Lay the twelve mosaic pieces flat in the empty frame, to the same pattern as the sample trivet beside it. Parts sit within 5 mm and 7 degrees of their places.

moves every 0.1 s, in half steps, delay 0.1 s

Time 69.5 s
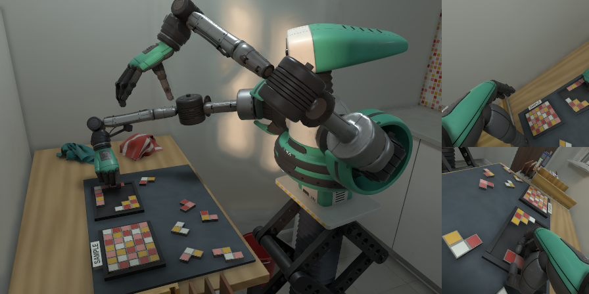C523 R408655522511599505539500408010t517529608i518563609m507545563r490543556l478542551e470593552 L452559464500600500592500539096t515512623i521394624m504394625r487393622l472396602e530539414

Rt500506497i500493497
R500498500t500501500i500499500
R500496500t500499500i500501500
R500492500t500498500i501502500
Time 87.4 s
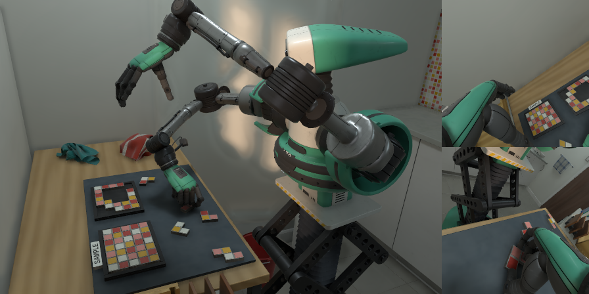C523 R471657499500600500581500441027t516518607i517576607m507544572r490540564l479540558e484591583 L452559464500600500592500539096t515512623i521394624m504394625r487393622l472396602e530539414

R497474501t500506498i500493498m500500497r500500497l500500498
R487468500503504499500t500507498i501493498m500500497l500500498e496484496
R470468501505510498500t500508498i501492498m500500497r500501498l500501498
R445472502506516496500
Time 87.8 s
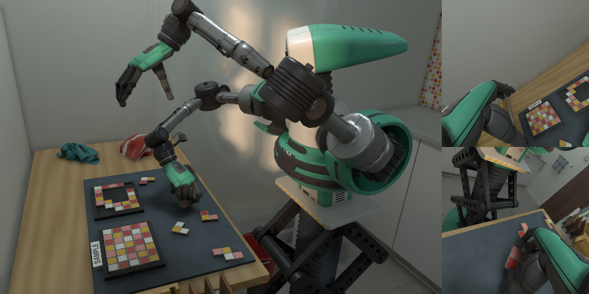C523 R470652500501600501580500440026t517518607i516576608m507544568r490540561l479540555e484589584 L452559464500600500592500539096t515512623i521394624m504394625r487393622l472396602e530539414

R427478504505522494500t500509498i501490497m500500497r500501498l500501498
R409484504505528494500
R402490505504530496500t500510497i501489496m500501498r499501498l500501498
R397496505504530497500
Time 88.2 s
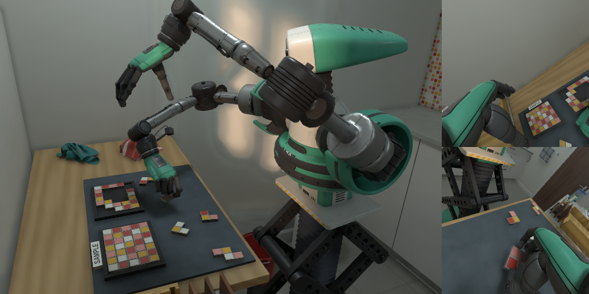C523 R454648501505600504569499428027t517518607i516576608m507544565r490541559l478541553e481588580 L452559464500600500592500539096t515512623i521394624m504394625r487393622l472396602e530539414

R397498505502532501500m500501498r500501498l500501498e480498468
R396502507501532503500e478496463
R398504508501532503500
R412506506499526502500
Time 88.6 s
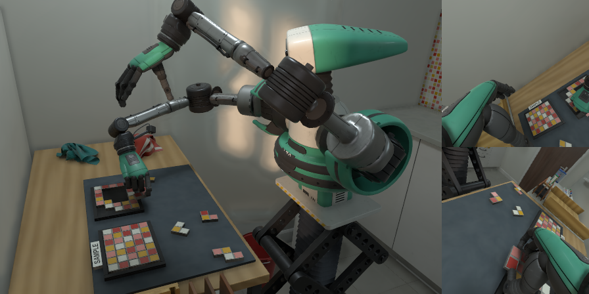C523 R433648502507600504552500415027t517519607i516576608m507545563r490542557l478542551e477588573 L452559464500600500592500539096t515512623i521394624m504394625r487393622l472396602e530539414

R428510505499522502500
R449512504501516503500
R466512501502510501500r499501499
R484508501
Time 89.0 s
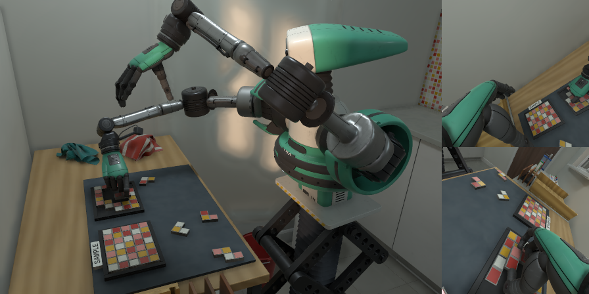C523 R420650503507600503539500408027t517519607i516576608m507545563r490542556l478542551e473590565 L452559464500600500592500539096t515512623i521394624m504394625r487393622l472396602e530539414

R496504500499502502500
hold
hold
R500498500
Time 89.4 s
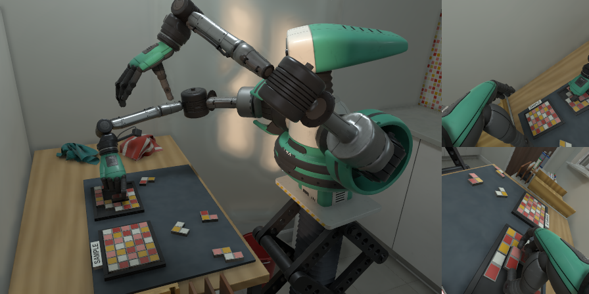C523 R419651503507600503538500407027t517519607i516576608m507545563r490543556l478542551e473591564 L452559464500600500592500539096t515512623i521394624m504394625r487393622l472396602e530539414

R500500500
R500504500
R501506498
R501508498
R501508498
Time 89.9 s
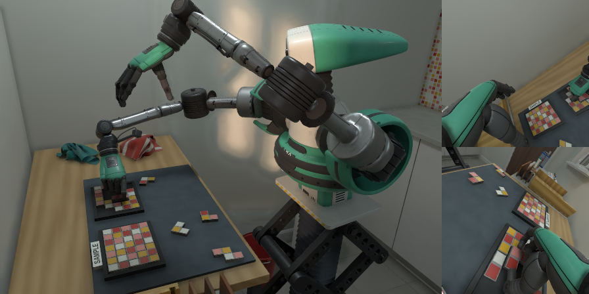C523 R419652503507600503538500407027t517519607i516576608m507545563r490543556l478542551e473591564 L452559464500600500592500539096t515512623i521394624m504394625r487393622l472396602e530539414

R503508499
R504506497
R503502499
hold
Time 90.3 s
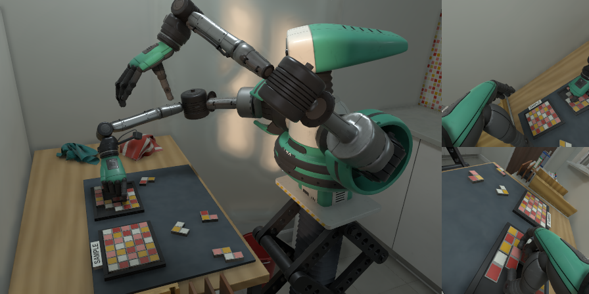C523 R419654503507600503538500407027t517519607i516576608m507545563r490543556l478542551e473592564 L452559464500600500592500539096t515512623i521394624m504394625r487393622l472396602e530539414

hold
R500498500t499505499i501494499
R500496500t499500500i500499500
R500494500t500499500i500501500
R500492500t500498501i500502500
R502486501499498502500t500497501i499503501m500500501r500500501
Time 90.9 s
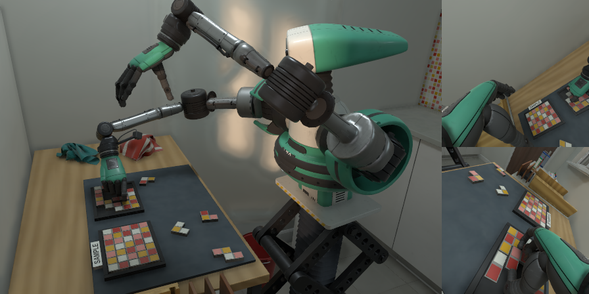C523 R419653503507600503538500407028t516518607i516576608m507545563r490543556l478542551e473591564 L452559464500600500592500539096t515512623i521394624m504394625r487393622l472396602e530539414

R504480497497500505500t499494505i499505505m500499505r500499502l500499501
R515480492498500508500m500498507r500498506l501498505
R529482481498502508500m500498508r500499504l500498504
R550486467497502505500m500500506r501497504l501498506e515486537
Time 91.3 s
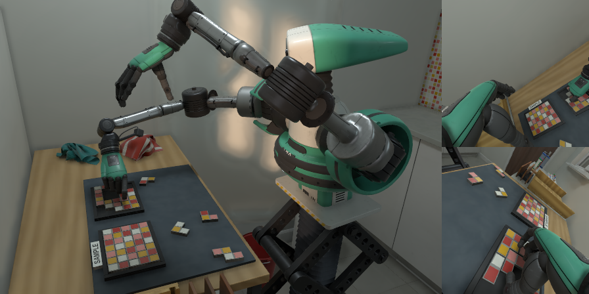C523 R420650502504600502538500408035t516512611i515582612m507544567r490542558l478541552e474590567 L452559464500600500592500539096t515512623i521394624m504394625r487393622l472396602e530539414

R568490453497502505500r500498504e514486534
R582494442498502504500m500501502l501500504e514490529
R592494436499504502500r500500502l500500502e510494521
R595498435498504499500r500501501e505496512
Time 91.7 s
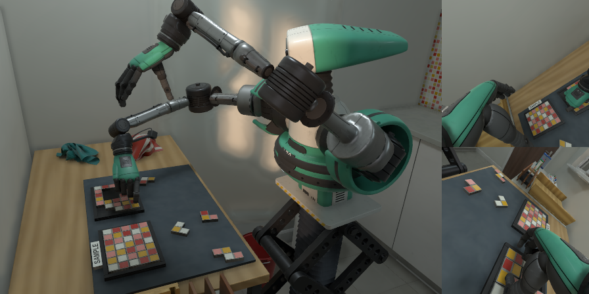C523 R432648493500600501537501407036t515512612i515582613m507544573r490539564l479539558e477588573 L452559464500600500592500539096t515512623i521394624m504394625r487393622l472396602e530539414

R595500433498504499500r500501501
R595500433r500501501
R595500433500504500500
R595498433500504500500r500500501
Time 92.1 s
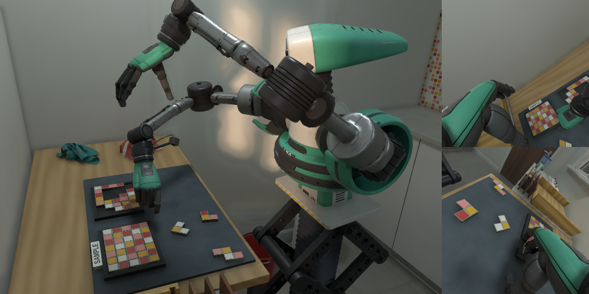C523 R451648480500600500534500406036t515512612i515582613m507544574r490540565l478539559e477587574 L452559464500600500592500539096t515512623i521394624m504394625r487393622l472396602e530539414

R595498433497504501500e486492473
R595498433498504499500
R595500433500504500500
R595500433500504500500
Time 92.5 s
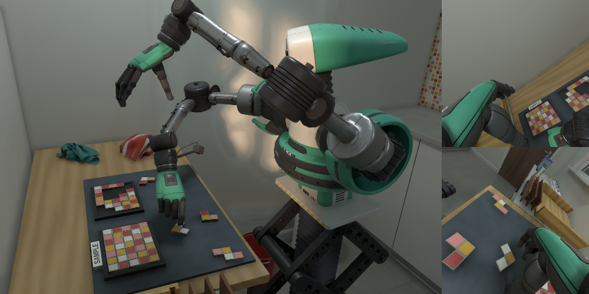C523 R470648466500600500532500405036t515512612i515582613m507544574r490540566l478539559e474586569 L452559464500600500592500539096t515512623i521394624m504394625r487393622l472396602e530539414

R595500433497504501500
R595504433498504499500e480494428
R593508434498504499500
R582514442500504500500
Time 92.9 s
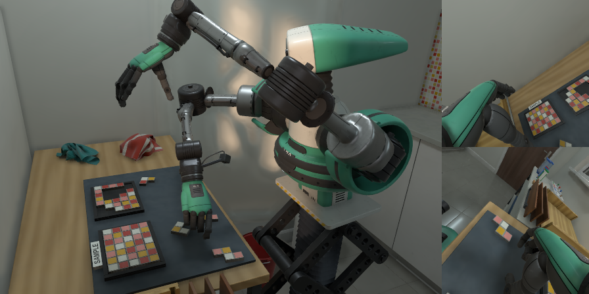C523 R489648453500600500529500404036t515512612i515582613m507544574r490540566l478539559e470586557 L452559464500600500592500539096t515512623i521394624m504394625r487393622l472396602e530539414

R568520453500504500500
R548526466
R531526477497502501500
R516518490
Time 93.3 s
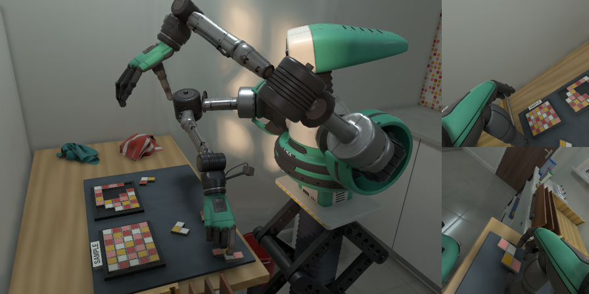C523 R503652442500600501528501404036t515512612i515582613m507544574r490540566l478539559e468588543 L452559464500600500592500539096t515512623i521394624m504394625r487393622l472396602e530539414

hold
R500500500
hold
hold
R500510500501502498500t501505495i501495495
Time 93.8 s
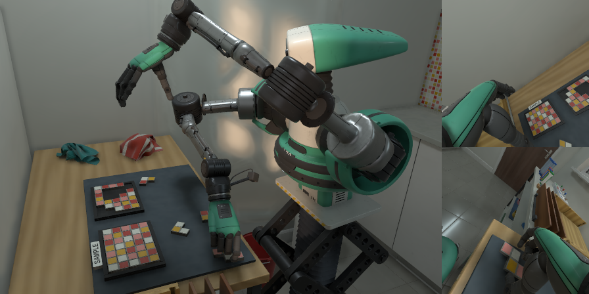C523 R505654441500600500527500404036t515512612i515582613m507544574r490540566l478539559e468590541 L452559464500600500592500539096t515512623i521394624m504394625r487393622l472396602e530539414

R500518500
R500514500500502500500t501504495i501496496
Rt500503498i500497499
Rt501505499i500502500
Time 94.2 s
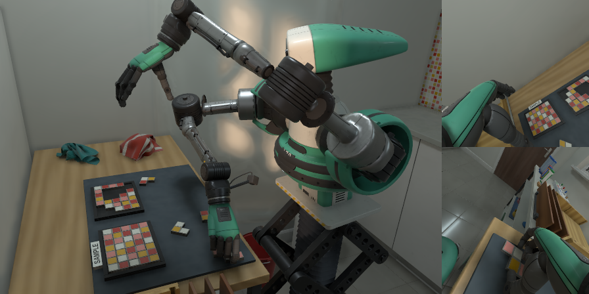C523 R505657441500600500526500403029t516517607i516577608m507544574r490540566l478539559e468591541 L452559464500600500592500539096t515512623i521394624m504394625r487393622l472396602e530539414

hold
Rt500502499i501497499
Rt499503499i501491498m500500498r500501498l501501499
Rt500506498i502487496m500500497r500500497l501501497
